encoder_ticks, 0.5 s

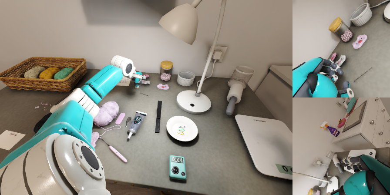R joints 41 35 -15 144 -140 72 -41, 358 -52 258, 39 92 10, 85 -31 -43, 63, tips 10 -8 81, 14 69 82, 3 70 83, -8 70 80, -19 69 68. L joints 24 65 5 70 55 -60 16, 373 468 64, 12 -5 -99, -83 -55 -7, 6, tips 11 -20 72, 11 -43 73, 4 -29 49, -7 -26 44, -14 -26 39. Torso joints 250. Camera 109 69 398, 46 61 -65, 80 -60 0
2510,2447,1881,3687,457,2862,1581,63,10,-8,81,14,69,82,3,70,83,-8,70,80,-19,69,68,2324,2784,2107,2850,2670,1364,2226,6,11,-20,72,11,-43,73,4,-29,49,-7,-26,44,-14,-26,39,250

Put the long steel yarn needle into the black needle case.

2510,2447,1881,3688,457,2863,1581,63,10,-8,81,14,69,82,3,70,83,-8,70,80,-19,69,68,2398,2768,2042,2808,2638,1354,2202,6,11,-20,72,11,-43,73,4,-29,49,-7,-26,44,-14,-26,39,250
